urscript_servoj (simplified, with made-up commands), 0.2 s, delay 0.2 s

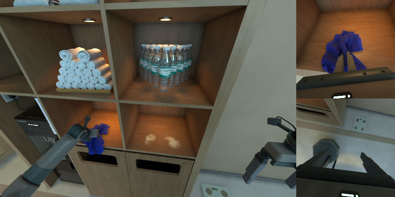R joints -21 114 20 138 -77 72 -125, 383 -384 1074, 0 0 -100, 0 -100 0, 128. L joints 22 43 -18 103 28 -74 33, 695 453 871, 63 12 -77, 18 -98 0, 11. Torso joints 756. Base. Head 6 29. Camera 145 9 1508, 87 9 -48, 10 -99 0
right: servoj([-0.3734, 1.9949, 0.3501, 2.4057, -1.3406, 1.2490, -2.1900])
right: rq_move(0)
left: servoj([0.3877, 0.7560, -0.3103, 1.7898, 0.4865, -1.2935, 0.5692])
left: rq_move(233)
set_torso([0.756])
set_base([0.000, 0.000, 0.0000])
set_head([0.1009, 0.5008])

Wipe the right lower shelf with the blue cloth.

left: servoj([0.3855, 0.7564, -0.3096, 1.7917, 0.4845, -1.2909, 0.5699])
left: rq_move(244)
set_base([0.000, 0.000, -0.0001])
